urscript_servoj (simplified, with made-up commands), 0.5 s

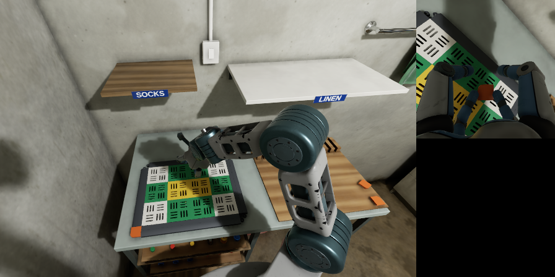R joints 51 -95 21 113 18 18 127, 573 120 910, 52 8 -85, -2 -99 -11, 61, tips 0 -45 157, 45 0 157, 0 35 159, -35 0 158. Torso joints 562. Base. Camera 23 151 1541, 73 -11 -67, -15 -99 0
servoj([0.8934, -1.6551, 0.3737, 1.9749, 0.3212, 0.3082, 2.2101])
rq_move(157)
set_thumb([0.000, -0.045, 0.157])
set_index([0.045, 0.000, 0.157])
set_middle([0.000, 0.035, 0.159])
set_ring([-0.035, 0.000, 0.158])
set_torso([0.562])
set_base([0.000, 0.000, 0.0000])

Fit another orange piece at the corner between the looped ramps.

servoj([0.4591, -1.5048, 0.6562, 1.5806, 0.6815, 0.5285, 2.5745])
rq_move(181)
set_middle([0.000, 0.028, 0.156])
set_ring([-0.029, 0.000, 0.156])
